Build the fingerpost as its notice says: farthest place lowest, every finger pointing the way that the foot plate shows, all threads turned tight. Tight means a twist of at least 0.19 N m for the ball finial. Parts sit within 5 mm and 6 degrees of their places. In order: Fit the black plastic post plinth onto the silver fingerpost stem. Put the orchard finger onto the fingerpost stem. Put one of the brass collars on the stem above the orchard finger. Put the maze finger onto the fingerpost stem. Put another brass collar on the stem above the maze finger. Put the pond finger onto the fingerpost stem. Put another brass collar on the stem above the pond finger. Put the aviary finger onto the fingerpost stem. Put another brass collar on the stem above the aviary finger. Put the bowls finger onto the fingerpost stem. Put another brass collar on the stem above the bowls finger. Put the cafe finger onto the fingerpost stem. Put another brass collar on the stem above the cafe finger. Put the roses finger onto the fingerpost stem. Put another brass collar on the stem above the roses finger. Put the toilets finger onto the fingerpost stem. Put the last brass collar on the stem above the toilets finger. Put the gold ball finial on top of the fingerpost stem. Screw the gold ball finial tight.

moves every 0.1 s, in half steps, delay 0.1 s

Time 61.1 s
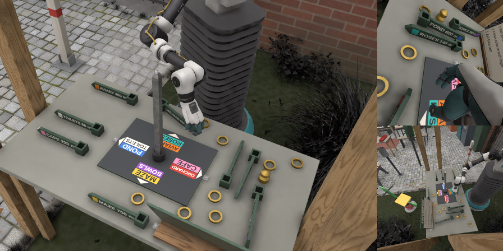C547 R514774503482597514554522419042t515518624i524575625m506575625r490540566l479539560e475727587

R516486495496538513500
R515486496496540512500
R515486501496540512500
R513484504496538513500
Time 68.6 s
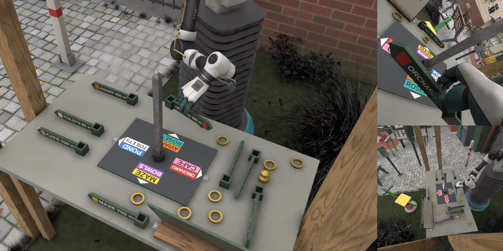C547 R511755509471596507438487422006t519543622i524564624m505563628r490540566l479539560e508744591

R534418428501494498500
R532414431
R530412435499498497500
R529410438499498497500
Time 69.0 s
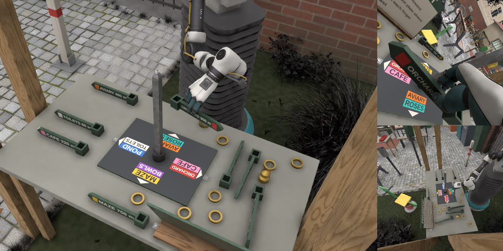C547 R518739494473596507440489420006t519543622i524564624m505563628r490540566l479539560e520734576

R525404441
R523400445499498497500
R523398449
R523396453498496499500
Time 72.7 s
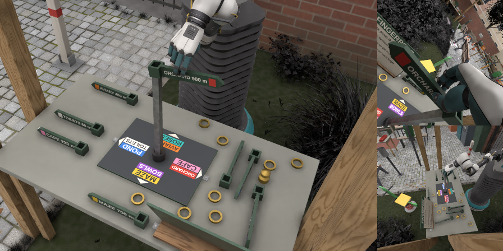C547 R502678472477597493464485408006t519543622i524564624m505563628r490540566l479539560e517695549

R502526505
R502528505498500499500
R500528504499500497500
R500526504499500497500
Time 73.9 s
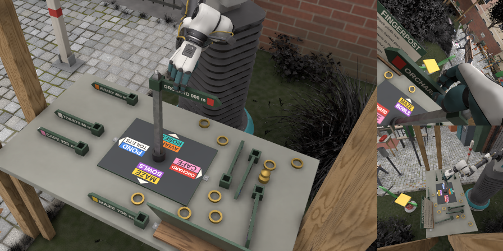C547 R502693472480598492464485408006t519543622i524564624m505563628r490540566l479539560e510705554

R497498505
R497502505
R497512505
R497524505
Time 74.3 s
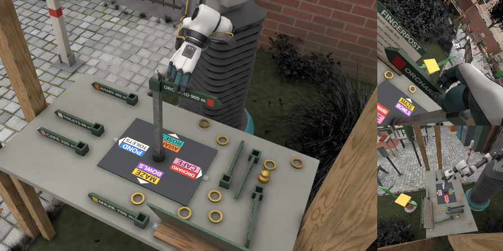C547 R502694472480598492464485408006t519543622i524564624m505563628r490540566l479539560e509706554

R498534504
R498540504
R497542505
R497542505
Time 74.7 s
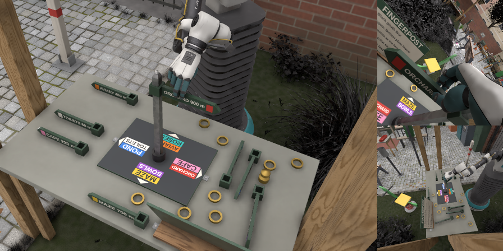C547 R502702472480598492464485408006t519543622i524564624m505563628r490540566l479539560e506711557

R497542505
R498542504
R498542504
R497544505
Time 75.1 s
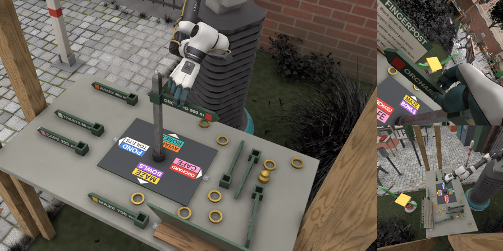C547 R502711472480598492464485408006t519543622i524564624m505563628r490540566l479539560e503716561

R497542505
R498542504
R498544504
R498544504
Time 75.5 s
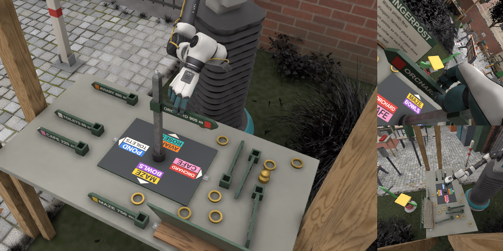C547 R502721472480598492464485408006t519543622i524564624m505563628r490540566l479539560e501720565

R498542504
R498542504
R498542504
R498542504
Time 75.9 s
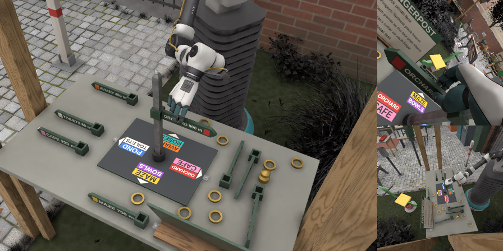C547 R502731472480598492464485408006t520543622i524564624m505563628r490540566l479539560e500723568

R497542505
R500544504
R498544504
R498542504
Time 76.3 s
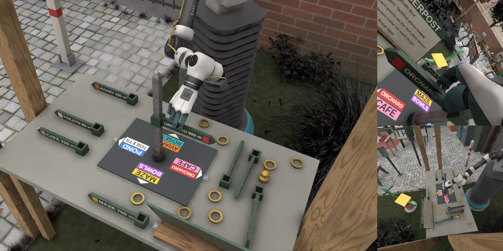C547 R502740472480598492464485408006t519543622i524564624m505563628r490540566l479539560e499726571

R498542504
R498544504
R498542504
R498542504
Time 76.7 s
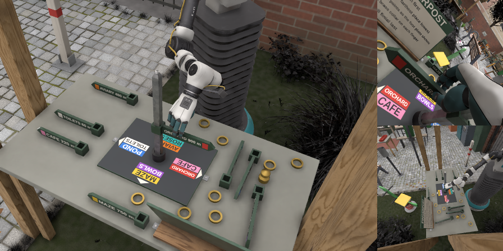C547 R502748472480598492464485408006t519543622i524564624m505563628r490540566l479539560e500729573

R498542504
R498542504
R500542504
R498542504
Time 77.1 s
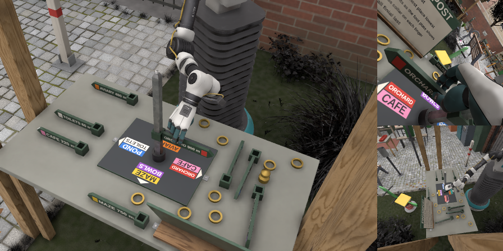C547 R502759472480598492464485408006t519543622i524564624m505563628r490540566l479539560e501732576

R498542504
R498544504
R500544504499502502500
R500542504500502504500
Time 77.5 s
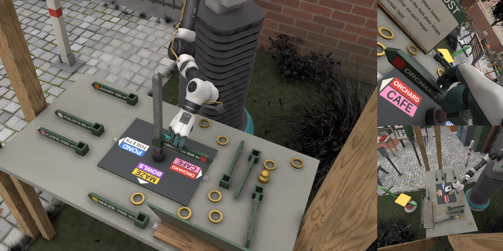C547 R502769472480598492464485408006t519543622i524564624m505563628r490540566l479539560e503734577

R501540503502500505500
R499538502504500506500
R499528502502500505500
hold
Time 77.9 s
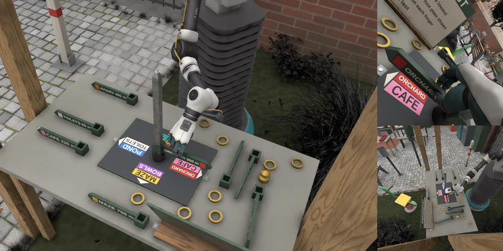C547 R502778472476597494464486408006t519543622i524565624m505563628r490540566l479539560e507734577

R500498504
hold
hold
hold
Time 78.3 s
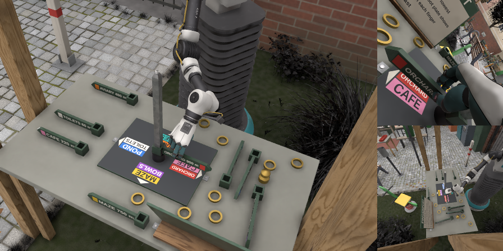C547 R502779472476597494464485408006t519543622i524565624m505563628r490540566l479539560e508735577

hold
R498496504t501519491i498488496m500492497
Rt500507497i499496499m500497499
R498494504t500499500i500501500m500501500
R500488504t500497500i500503500m500503500
R502470505t500495500i500505500m500505499
R506454510t497478501i500517500m500515497
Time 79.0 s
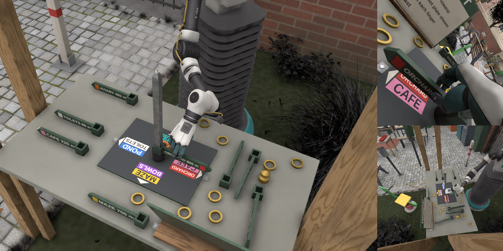C547 R502778472476597494464485408011t520541623i524567624m505566628r490540566l479539560e507735577

R511444532504502497500i500514501m501511498
R517446560506504492500t497484501i500507500m501506498
R521468589508504488500i500497500
R521494606510506485500t498498500i500494500m501498499
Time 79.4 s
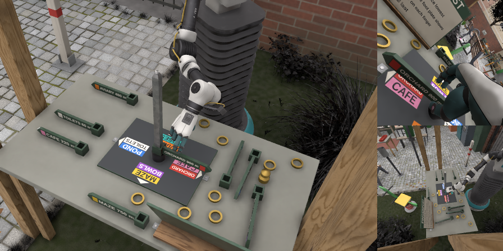C547 R505768480479598496462488408044t517520624i524581625m506577626r490540566l479539560e500737583

R519514614510508480500
R517522614509510478500
R513530614506512474500
R505536607503516472500
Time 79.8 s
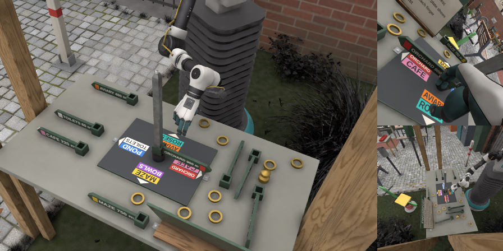C547 R509771502492600502456499410041t515519624i524575625m506575625r490540566l479539560e486739597

R486538582497518470500
R469538554494516468500
R446532518492512471500
R431526490490508475500
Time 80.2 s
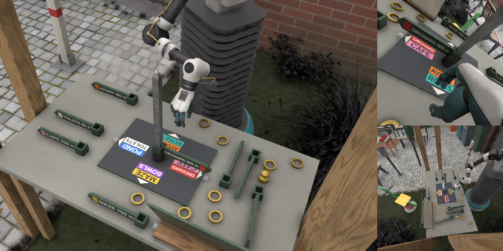C547 R506779517513599499447506415041t515519624i524575625m506575625r490540566l479539560e464727606

R419518469490506479500
R415514455488502483500
R411510446487498485500
R407508440488496487500
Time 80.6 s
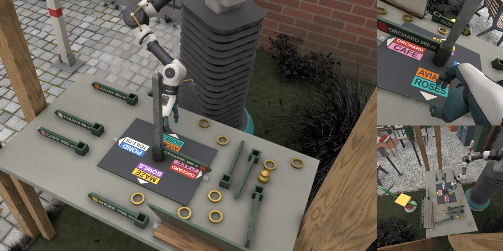C547 R489784510526596491446507416041t515519624i524575625m506575625r490540566l479539560e450704599

R403506438488494487500
R405504439488494487500
R416502449489494490500
R429500458490494493500
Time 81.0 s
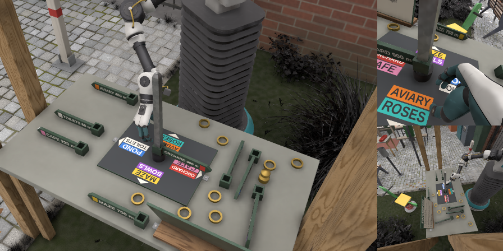C547 R470785497535592485450505414041t515519624i524575625m506575625r490540566l479539560e451703597

R445498471492494494500
R453498477494496495500
R462496483494496495500
R467496486496496496500
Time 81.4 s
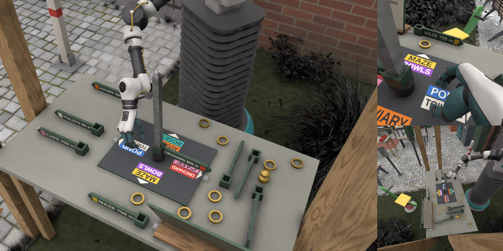C547 R458786490540590482453503412041t515519624i524575625m506575625r490540566l479539560e454706594

R473494491497496496500
R476494495497496496500
R478494500496496496500
R481492502496494496500
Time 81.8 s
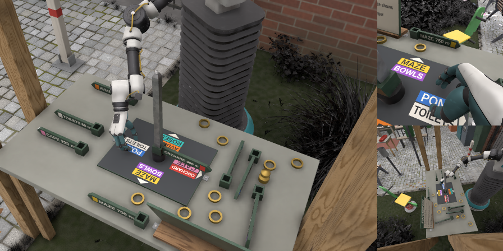C547 R452785488544588481456502410041t515519624i524575625m506575625r490540566l479539560e455705591

R484492505497494496500
R486490506497494496500
R489490513496494496500
R493486519496494496500
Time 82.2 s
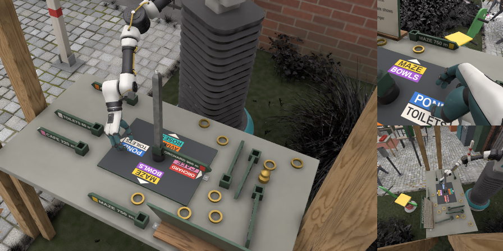C547 R448785488548586480460501408041t515519624i524575625m506575625r490540566l479539560e455703588

R497486523497494496500
R502486523497494496500
R504488522497494496500
R504488520497496496500
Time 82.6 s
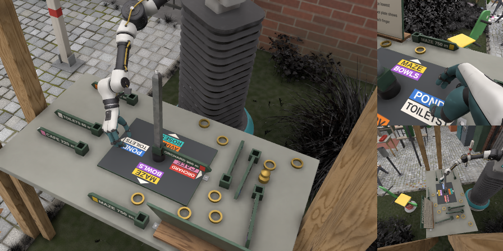C547 R447783492551584480464500407041t515519624i524575625m506575625r490540566l479539560e453697588

R505490516
R505492512499498497500
hold
R504494506
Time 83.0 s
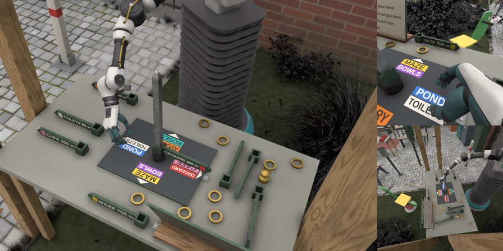C547 R448782494552583480465500406041t515519624i524575625m506575625r490540566l479539560e452695588

hold
hold
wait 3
R505492503
hold
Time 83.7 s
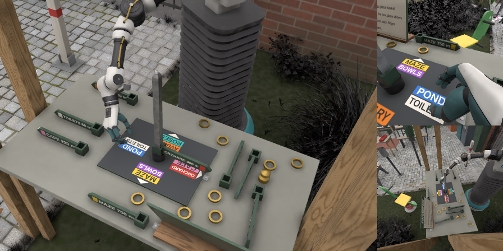C547 R448782495553583480465500406041t515519624i524575625m506575625r490540566l479539560e452694588

hold
hold
hold
B501496503
B502488508
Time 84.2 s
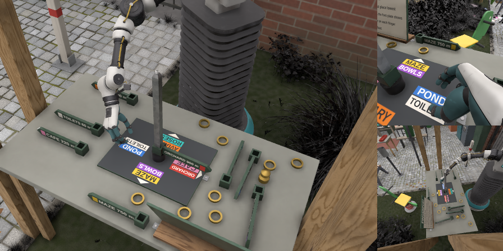C547 R448782495553583480465500406041t515519624i524575625m506575625r490540566l479539560e452694587

B503479513
B504471518
B506465522
B507459526
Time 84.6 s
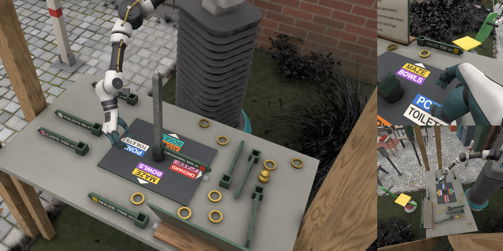C547 R448782484554582483470500405041t515519624i524575625m506575625r490540566l479539560e447695574

B508455529
R504496502 B508454530
B508453531
B508454530
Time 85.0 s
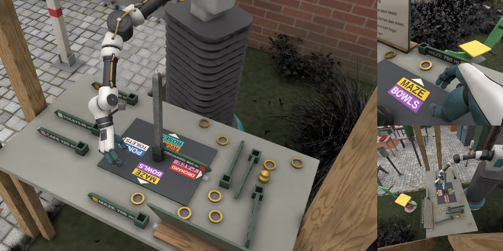C547 R449782461555583487478500402041t515519624i524575625m506575625r490540566l479539560e441694551

B507457528
B506460526
B505466522
B505473517
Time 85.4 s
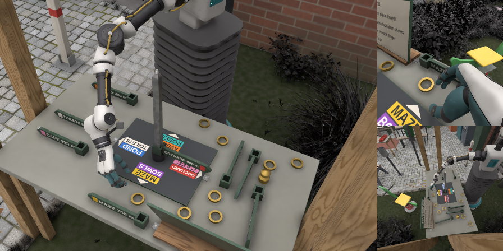C547 R453782440556583492486500401041t515519624i524575625m506575625r490540566l479539560e436694530

B503482512
B502490507
hold
hold
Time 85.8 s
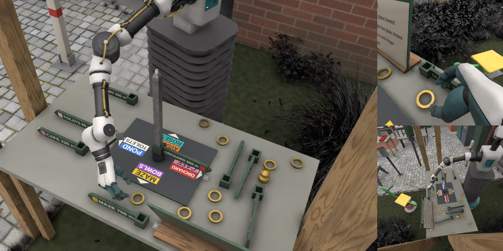C547 R455782432556583494489500401041t515519624i524575625m506575625r490540566l479539560e436693523

R501490507
hold
hold
R499498502
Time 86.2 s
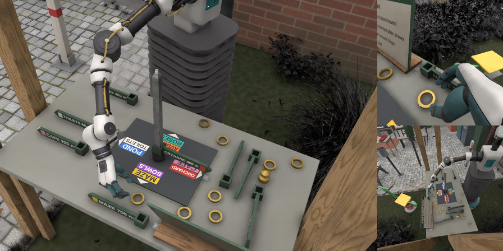C547 R455782433556583494489500401041t515519624i524575625m506575625r490540566l479539560e436694524

hold
hold
hold
Rt500499501i500501501
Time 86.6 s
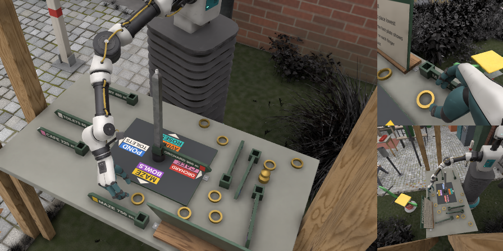C547 R455782432556583494489500401041t515519624i524575625m506575625r490540566l479539560e436694524

Rt500493502i499508502m499491495
Rt500483502i496518502m498478482
Rt500476500i494522500m499471463
Rt500476497i494521496m501479458
Ri495513496m501491470
